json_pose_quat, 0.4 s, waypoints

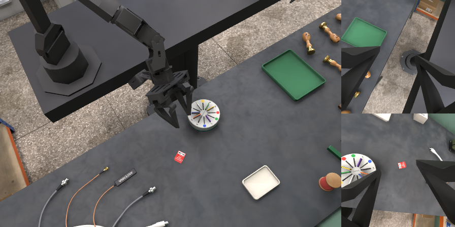R 458 -277 915, 66 -10 -74, 41 -78 47, 66. L 308 181 974, 19 -58 -79, -97 -22 -7, 66. Camera 729 -428 1538, -42 19 -89, 53 85 -7
{"right": {"position": [0.458, -0.277, 0.915], "rotation": [0.159, 0.888, 0.288, 0.321], "gripper": 0.066}, "left": {"position": [0.308, 0.181, 0.974], "rotation": [0.175, 0.733, -0.599, 0.271], "gripper": 0.066}}

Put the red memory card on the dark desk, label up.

{"done": true}
